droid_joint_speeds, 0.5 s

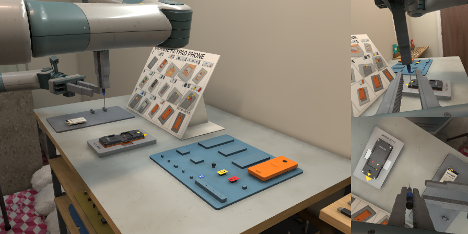R joints 89 30 -80 107 -88 100 83, 566 -108 169, 0 -1 -100, 9 100 -1, 12. L joints 51 34 -65 97 140 -41 99, 568 -62 138, -9 -100 -4, -100 9 0, 28. Torso joints 706. Base. Camera -183 -811 402, 82 47 -33, 50 -87 0

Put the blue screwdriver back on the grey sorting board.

[0.00, 0.00, 0.00, 0.00, 0.00, 0.00, 0.00, 1.00, 0.01, -0.05, -0.03, -0.01, -0.03, 0.04, 0.02, 0.78, 0.000, 0.000, 0.000, 0.000]
